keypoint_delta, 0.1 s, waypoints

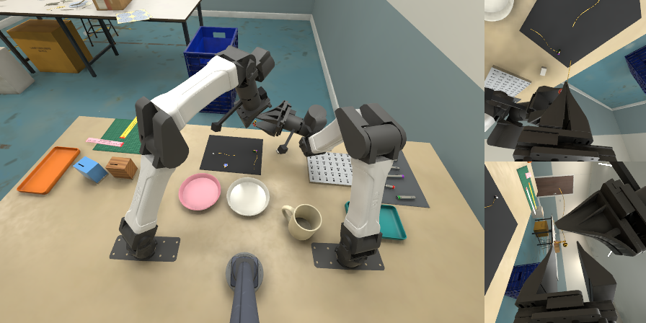R 55 473 537, -92 -12 37, 6 -98 -17, 40. L 15 472 515, 25 92 29, -50 -13 86, 0. Camera 638, 0 80 61, 100 0 0

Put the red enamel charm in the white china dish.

R499500498502500504502500504 L500499500500501501500501501
